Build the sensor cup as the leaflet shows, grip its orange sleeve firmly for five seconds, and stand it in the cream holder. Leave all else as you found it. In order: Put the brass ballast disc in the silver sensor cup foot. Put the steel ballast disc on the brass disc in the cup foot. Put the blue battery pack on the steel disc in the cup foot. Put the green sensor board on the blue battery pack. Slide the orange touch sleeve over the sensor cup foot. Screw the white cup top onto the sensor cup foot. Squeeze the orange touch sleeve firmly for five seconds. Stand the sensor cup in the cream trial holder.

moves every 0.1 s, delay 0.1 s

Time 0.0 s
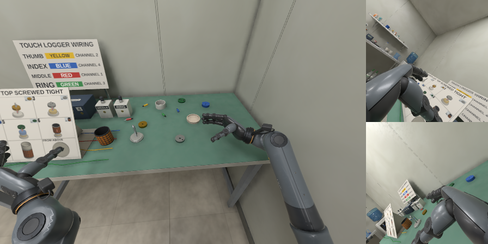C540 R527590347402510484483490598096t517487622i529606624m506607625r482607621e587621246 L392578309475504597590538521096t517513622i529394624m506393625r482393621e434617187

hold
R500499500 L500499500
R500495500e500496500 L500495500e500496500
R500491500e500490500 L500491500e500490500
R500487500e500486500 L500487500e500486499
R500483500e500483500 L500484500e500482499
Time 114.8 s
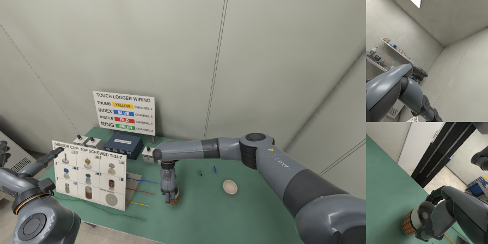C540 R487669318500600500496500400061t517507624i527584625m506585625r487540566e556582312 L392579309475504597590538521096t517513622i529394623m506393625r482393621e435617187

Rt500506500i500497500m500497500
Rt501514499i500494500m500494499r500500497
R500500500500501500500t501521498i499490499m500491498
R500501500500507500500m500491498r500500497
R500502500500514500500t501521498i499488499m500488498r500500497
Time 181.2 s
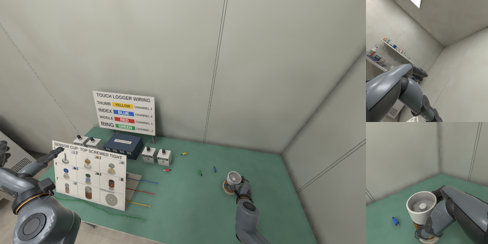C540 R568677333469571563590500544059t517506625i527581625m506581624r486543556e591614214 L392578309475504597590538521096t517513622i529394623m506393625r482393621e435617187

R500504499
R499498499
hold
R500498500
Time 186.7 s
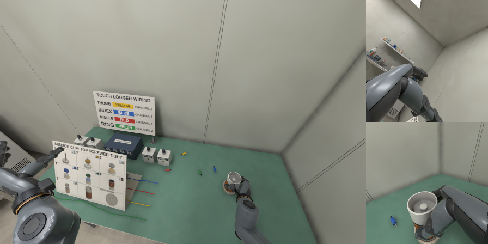C540 R569679334470573562590500544059t516505625i527581625m506581624r486543556e590615215 L392578309475504597590538521096t517513622i529394623m506393625r482393621e435617187

R500502500501500500500
hold
R500502499501500499500
hold
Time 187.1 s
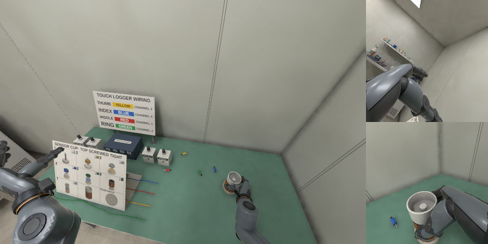C540 R569679333470572563590498544059t517505625i527581625m506581624r486543556e589615215 L392578309475504597590538521096t517513622i529394623m506393625r482393621e435617187

R500499501499500501500
hold
hold
R500499500
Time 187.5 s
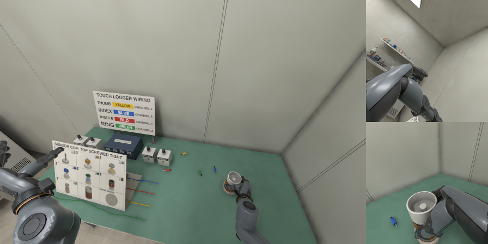C540 R569679333470572563590499544059t517505625i527581625m506581624r486543556e590615214 L392578309475504597590538521096t517513622i529394623m506393625r482393621e435617187

hold
R500501500t501514500i500493499m500494499
Rt500501500i500499500m500499500
R500500500t500499500i500501500m500501500
Rt500499500i500502500m500502500
Rt500499501i500502500m500502500
Rt500498501i500503500m500503500
Rt500493499i501508500m500508500r500499503
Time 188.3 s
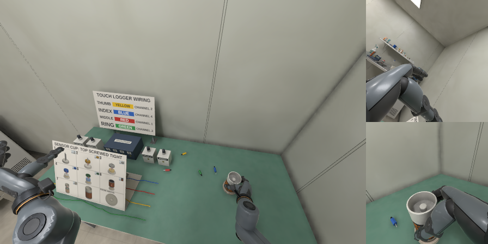C540 R569679334470572563590500544065t517502625i527583625m506584624r486543556e590615214 L392578309475504597590538521096t517513622i529394623m506393625r482393621e435617187

Rt501490497i501512500m500511500r500498506
Rt501489497r500497507
Rt500494499r500499506
R502494496t500495499i500505500m500506501r500500504
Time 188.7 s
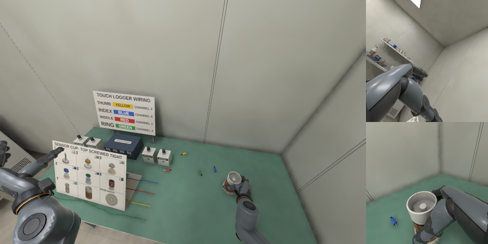C540 R569679333470572562590500544087t517491623i528595625m506594624r487540563e590615214 L392578309475504597590538521096t517513622i529394623m506393625r482393621e435617187

R506482487t500499500r500500503
R509473480t500501500m500504500e512482478
R510470478t500503501e514478477
R509469480t500504501e512477478
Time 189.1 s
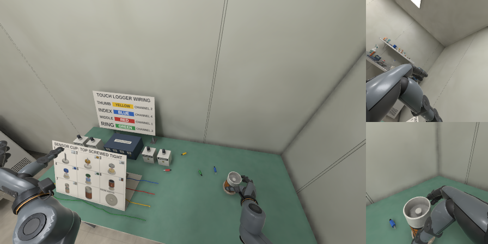C540 R572670327470572562590500544094t517489623i528599625m506599625r487540566e594608206 L392578309475504597590538521096t517513622i529394623m506393625r482393621e435617187

R508468483t500504501e511477480
R507467485e511477482
R507466487e510477484
R506465487e509476485
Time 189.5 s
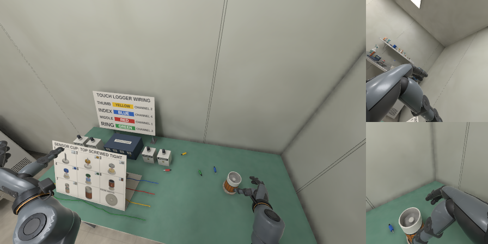C540 R575656320470572562590500544089t517494624i528599625m506600624r487540566e599598198 L392579309475504597590538521096t517513622i529394624m506393625r482393621e435617187

R507464487e508475485
R505472490e506480488
R502486496e502491495
Re501498499
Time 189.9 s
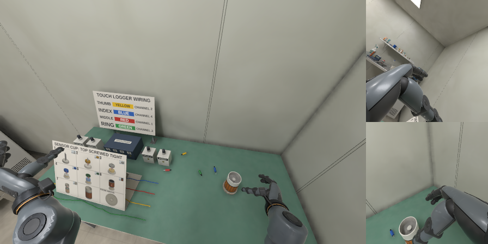C540 R578642315470572562590500544089t517494624i528599625m506600624r487540566e602589193 L392578309475504597590538521096t517513622i529394623m506393625r482393621e435617187

hold
hold
hold
hold
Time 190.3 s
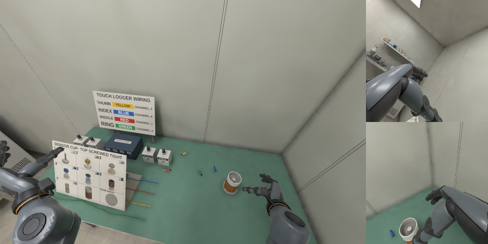C540 R578642315470572562590500544089t517494624i528599625m506600624r487540566e602589193 L392578309475504597590538521096t517513622i529394623m506393625r482393621e435617187

hold
hold
hold
hold
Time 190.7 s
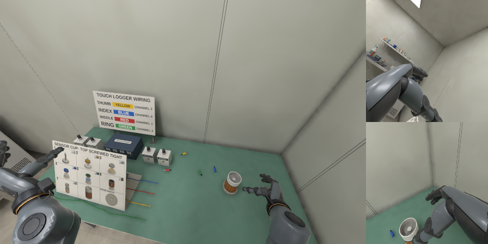C540 R578642315470572562590500544089t517494624i528599625m506600624r487540566e602589193 L392578309475504597590538521096t517513622i529394623m506393625r482393621e435617187

hold
hold
hold
hold
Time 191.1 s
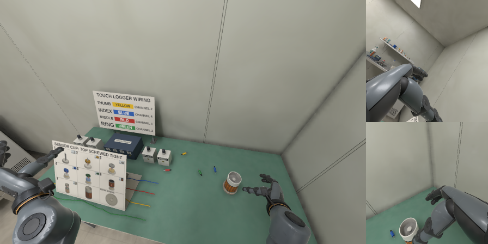C540 R578642315470572562590500544089t517494624i528599625m506600624r487540566e602589193 L392578309475504597590538521096t517513622i529394623m506393625r482393621e435617187

done
